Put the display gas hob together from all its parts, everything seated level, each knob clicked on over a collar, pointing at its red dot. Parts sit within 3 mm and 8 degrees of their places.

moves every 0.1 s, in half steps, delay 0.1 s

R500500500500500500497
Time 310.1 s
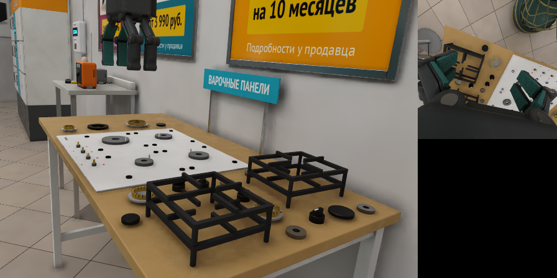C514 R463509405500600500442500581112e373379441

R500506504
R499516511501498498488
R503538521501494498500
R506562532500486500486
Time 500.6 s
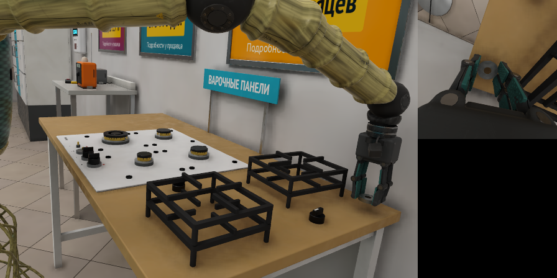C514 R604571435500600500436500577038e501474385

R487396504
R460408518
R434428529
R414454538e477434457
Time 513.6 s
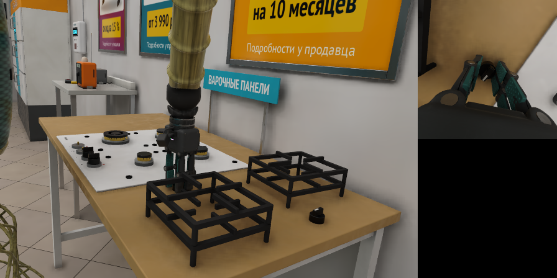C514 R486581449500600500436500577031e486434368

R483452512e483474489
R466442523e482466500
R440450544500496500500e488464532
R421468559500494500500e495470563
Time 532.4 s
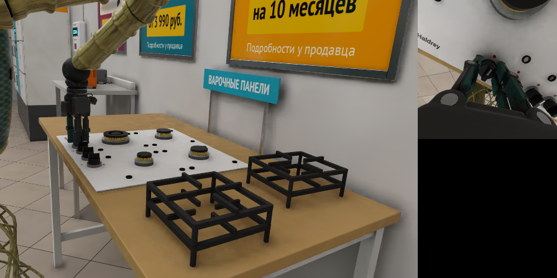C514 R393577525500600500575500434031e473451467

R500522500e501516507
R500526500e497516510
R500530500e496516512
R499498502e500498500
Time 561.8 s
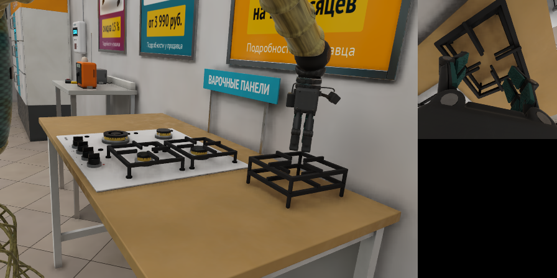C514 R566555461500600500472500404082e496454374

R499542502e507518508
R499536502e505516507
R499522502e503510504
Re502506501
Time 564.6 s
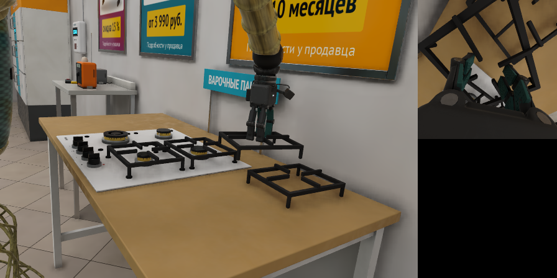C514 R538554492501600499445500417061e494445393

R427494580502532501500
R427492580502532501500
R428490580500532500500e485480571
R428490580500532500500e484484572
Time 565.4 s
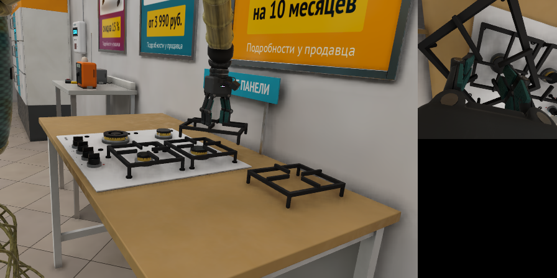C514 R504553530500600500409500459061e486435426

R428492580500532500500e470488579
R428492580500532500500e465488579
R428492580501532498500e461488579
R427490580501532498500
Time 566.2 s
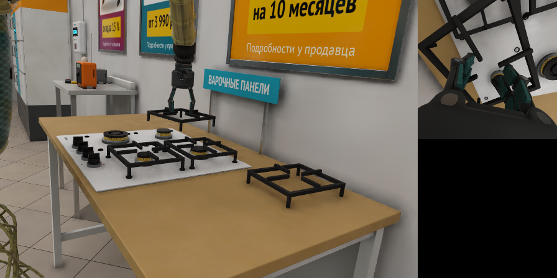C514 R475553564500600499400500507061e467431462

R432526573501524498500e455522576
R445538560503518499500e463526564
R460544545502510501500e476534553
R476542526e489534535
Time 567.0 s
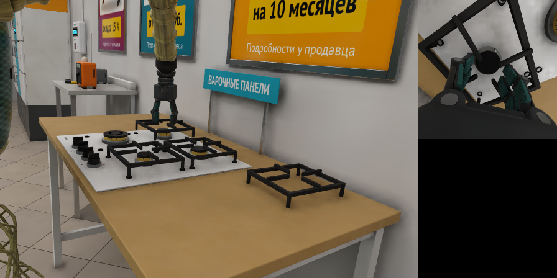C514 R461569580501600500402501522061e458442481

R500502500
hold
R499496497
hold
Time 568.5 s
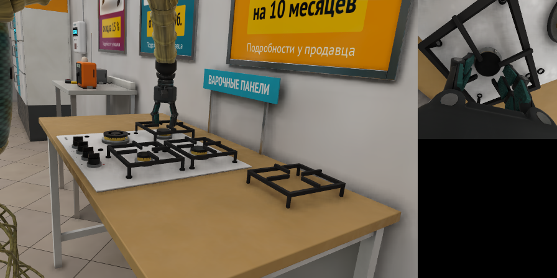C514 R461570579501600500402501522061e458443481

R498502495
R499502497
R498504499
R498504499
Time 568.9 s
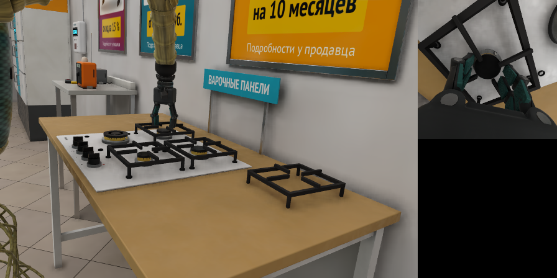C514 R461572578501600500402501522061e458443481

R498504499
R501502498
hold
hold
R500502500500500500518
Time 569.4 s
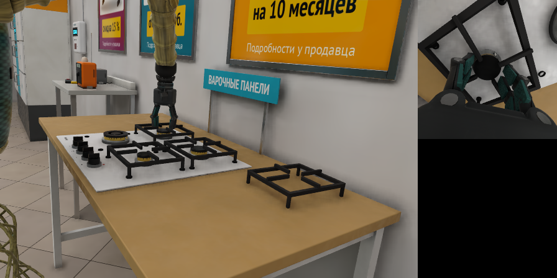C514 R460572578500600500402500522061e458444481

R500500500
hold
R500498500
hold
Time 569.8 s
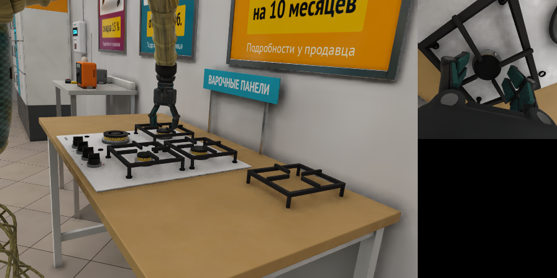C514 R461572578500600500402500522079e458444481

hold
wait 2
R498486499
R502474496
R516464481
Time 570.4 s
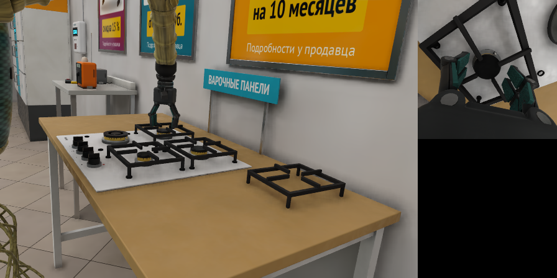C514 R461569578500600500402500522079e458442480

R531462464
R551470443e532470445
R564486427500502500500e542478434
R571494421
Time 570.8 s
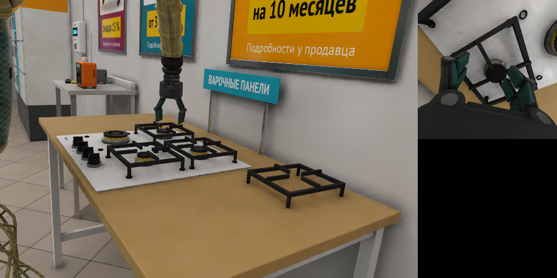C514 R471563566500600500402500522079e465435469

R572494420
R569494420
R569496420500502500500e537490431
R572498420e538494429
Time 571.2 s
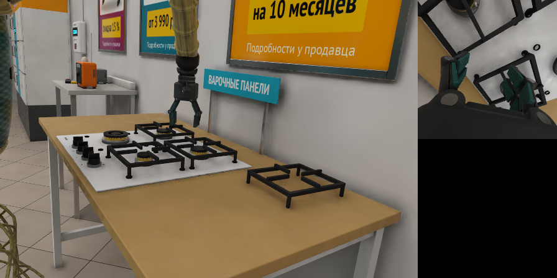C514 R487563549500600500403500523079e473432454

R572496420500502500503e534494432
R571496421e530496432
R570496423498502499500e527498433
R571496421e526500435
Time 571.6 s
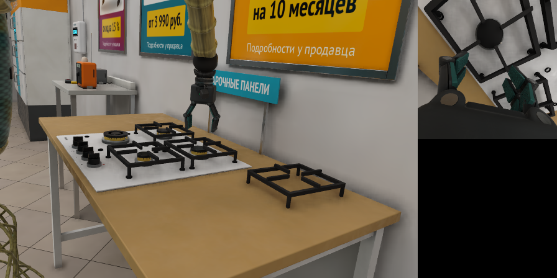C514 R502562531500600500403500524082e480431438

R572496420498502499500e524500434
R569498420500502500500
R568496422500502500500
R571496421
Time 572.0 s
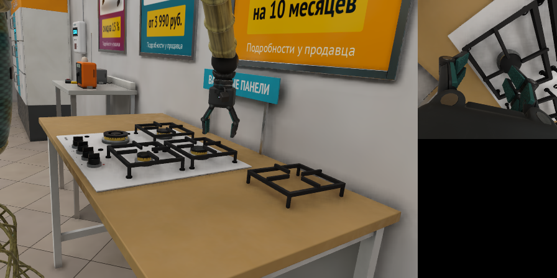C514 R518561513500600500403500525082e485431423

R571496421498502499500e520512434
R571498421
R571498421500502500500
R569496420500502500500
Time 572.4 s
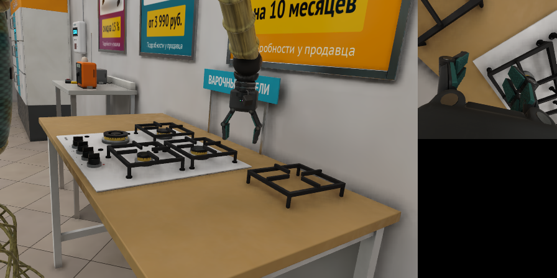C514 R536561494500600500404500527082e489434408

R568494422500502500500e512514441
R571496421498502499500e511518443
R572500420498502499500e511520447
R570500423e509520451
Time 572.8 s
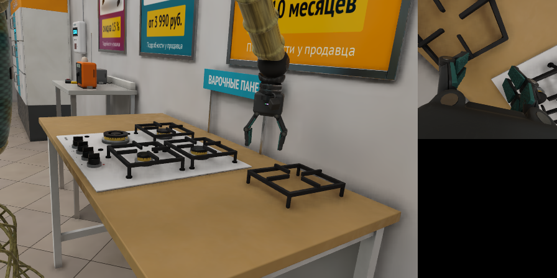C514 R552560476500600500404500528082e491438395

R567500424e509522455
R558504433500502500500e508524462
R547508445
R534510463
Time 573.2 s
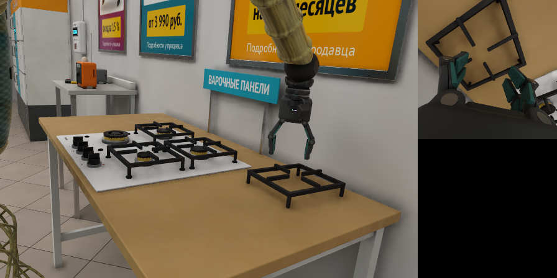C514 R563561463499600500404499529082e493443386

R519510480
R505506494
hold
hold
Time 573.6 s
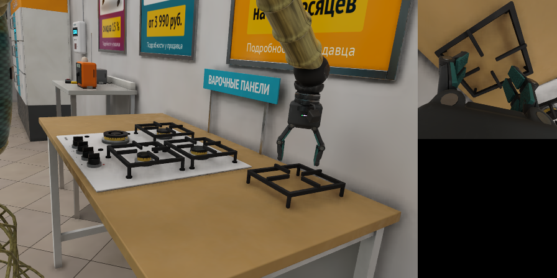C514 R566563461500600500404500529082e494444386

hold
R500500500
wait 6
R499498502
hold
hold
R497500501
R499506502
R498518504
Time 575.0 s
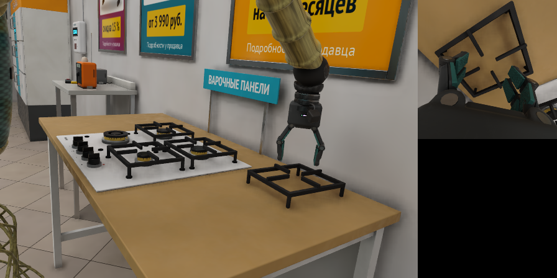C514 R566564461500600500404500529082e494444386

R497532505
R500544504
R501542503
R499528502e506518501
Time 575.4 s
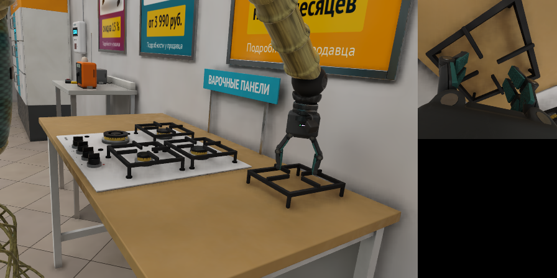C514 R566572461500600500404500529082e495449389

R497514501
hold
hold
R499498502501498498460
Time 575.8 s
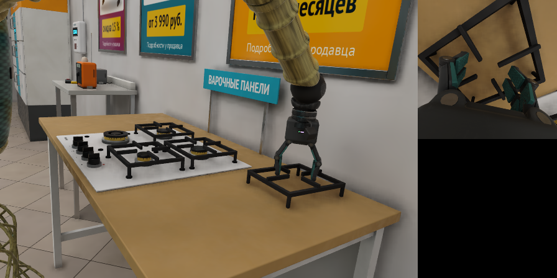C514 R565574461500600500404500529082e496450388

R500500500500498500460
R500498500500500500460
R499500502500500500460
R499500502500500500490
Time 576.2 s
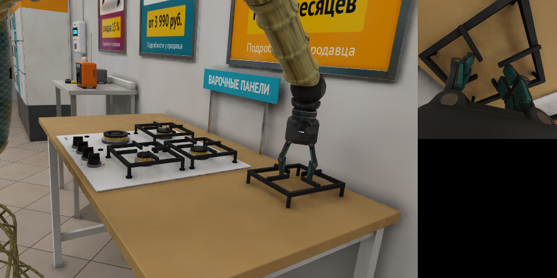C514 R566574461500600500404500528061e496450388

R499500502500500500490
R499500502500500500490
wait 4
R500486500
R499470502
R496440504
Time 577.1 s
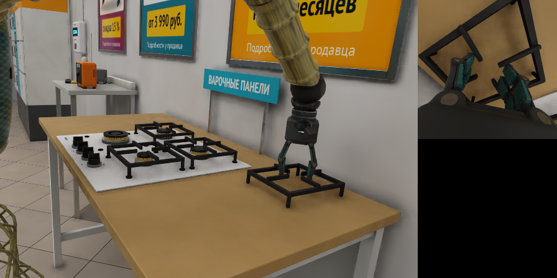C514 R566573461500600500404500528061e495449388

R484420510e482454487
R455424527498496499500e479450492
R426448546498490499500
R411470556500484500500
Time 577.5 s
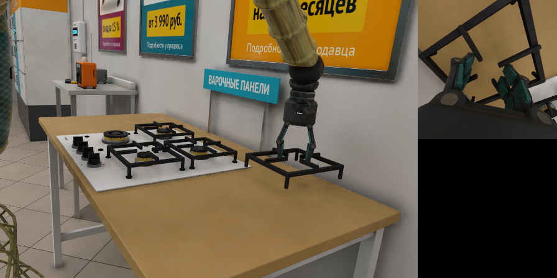C514 R559559465500600500403500526061e491438387

R409480557500478500500
R408484555499472502500e489474517
R407486556499470502500
R407490556502468501500
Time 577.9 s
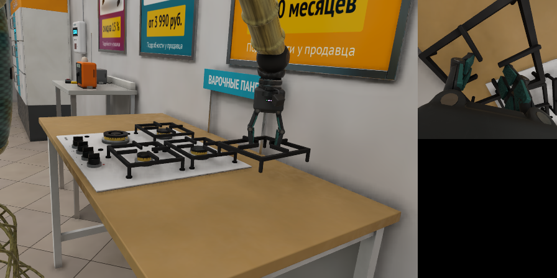C514 R539556478501600499400501508061e488431392

R406492558502468501500
R406490558499468502500e493486532
R409490557499468502500e495490533
R410492555500468500500e491488536
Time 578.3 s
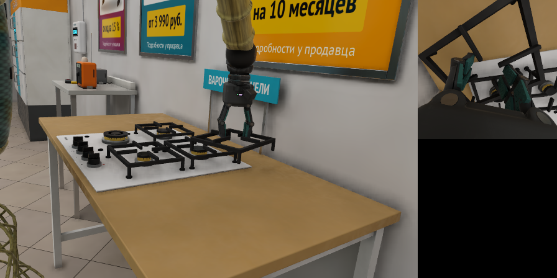C514 R519555490500600499401500483061e486427399

R410492555500468500500
R407492556502468501500
R407490556502468501500
R407492556499466502500e491494549
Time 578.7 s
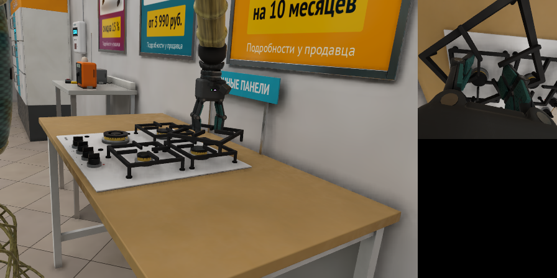C514 R498554502501600500409501459061e483424409

R410492555499468502500e493498550
R410492555500468500500e488498555
R409490557500468500500
R407492556500468500500
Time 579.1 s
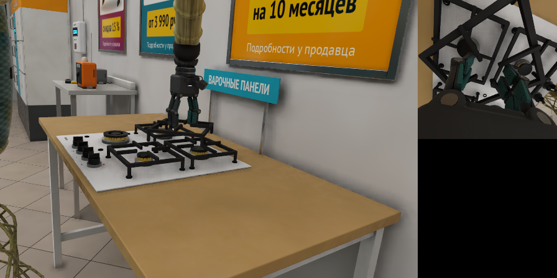C514 R478553515501600499422500437061e480423421

R410492555502468501500e485500557
R410492555502468501500e486504555
R410492555500468500500e481504560
R408492555500468500500
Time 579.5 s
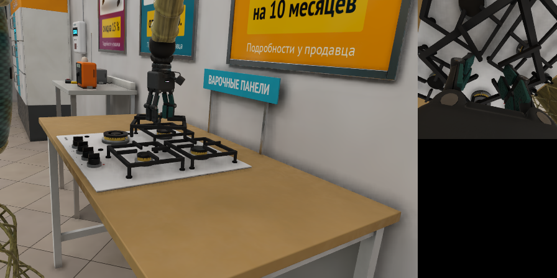C514 R456552529501600500443500418061e476423435

R407492556499468502500
R410498555501468503500
R410506555502470501500e477518569
R412516555500474500500e474524574
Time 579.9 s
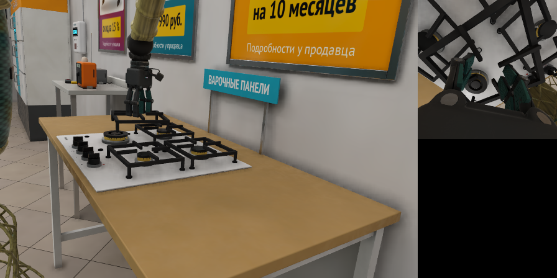C514 R436553541500600500465500406061e471425450

R416526552500478500500e470526577
R432538542502484501500
R450546529502490501500
R471542517
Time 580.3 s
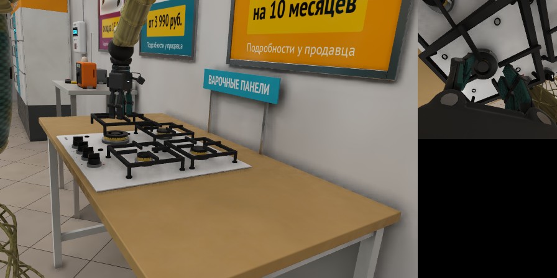C514 R421560550500600500477500403061e465431466

R487532507
R495522502
R498514499
R500508500e503512504
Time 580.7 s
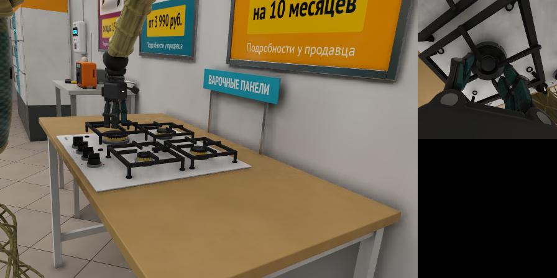C514 R418568552500600500478500402061e463435470

R500504500
hold
hold
hold
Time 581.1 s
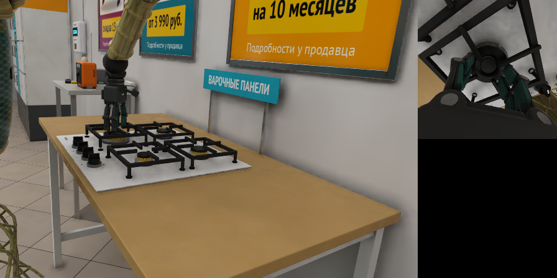C514 R418569552500600500478500402061e464436470

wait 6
R499496497
hold
hold
hold
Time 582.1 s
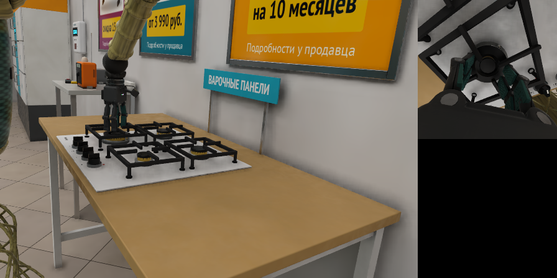C514 R418570552500600500478500402061e464436470

R500496500
R501498498500498500500
R501502498
R500504500
R500504500
R500502500
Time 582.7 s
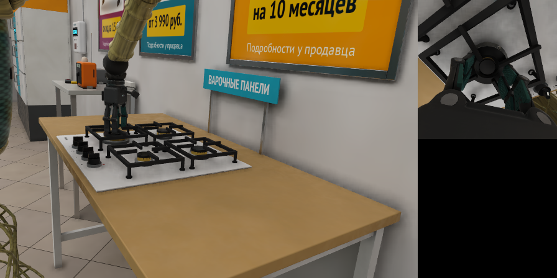C514 R418571552500600500479500402061e464437471

R498502499
R498502499
R500502500
hold
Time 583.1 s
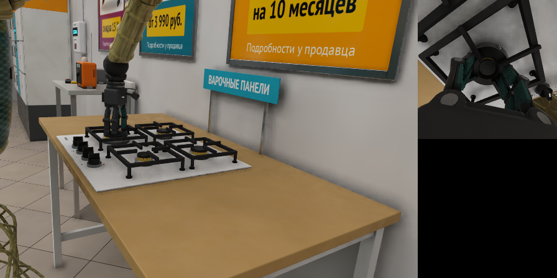C514 R418572552500600500479500402061e464437471

hold
R500502500499500497518
R500500500
hold
R498498499
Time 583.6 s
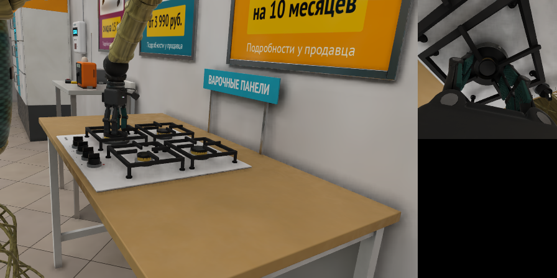C514 R419572552500600500479500402079e463437471

R498498499500500500500
hold
hold
hold
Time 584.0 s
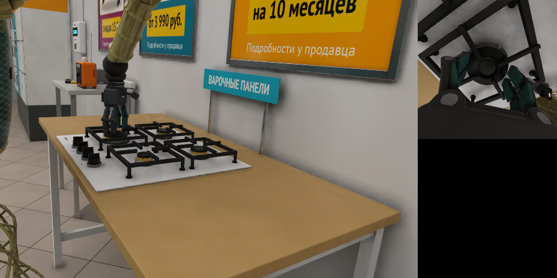C514 R418572552500600500479500402079e463437471

R500486500
R502472496500500500503
R507456477
R516446454500500500508e517458444
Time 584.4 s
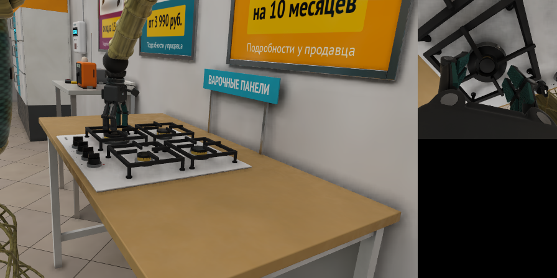C514 R419565548500600500479500402085e464433467

R524446429e527456424
R531454411500500500507e529454411
R532460404e527456406
R533460403497500501507e524460403
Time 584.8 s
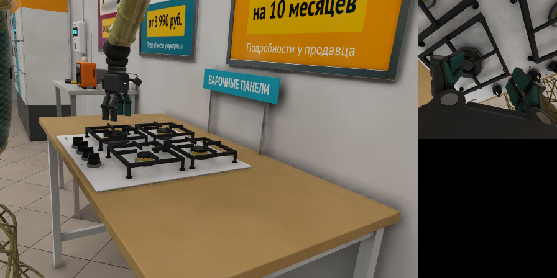C514 R426555529500600501479501402097e470422449

R533460403e522462399
R534462401498500499507e520466394
R536462402
R535462403497500501503
